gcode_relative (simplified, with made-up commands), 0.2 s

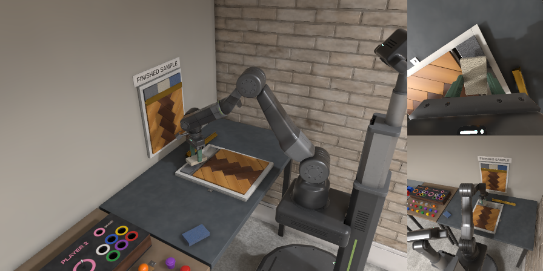R 627 47 76, -1 1 -100, 90 -43 -1, 55. Base. Camera -152 1126 946, 49 -72 -49, -84 -54 -5

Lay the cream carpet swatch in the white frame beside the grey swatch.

G91 G1 X10.0 Y-36.9 Z-6.6 A-0.2 B0.0 C15.0 S49.6
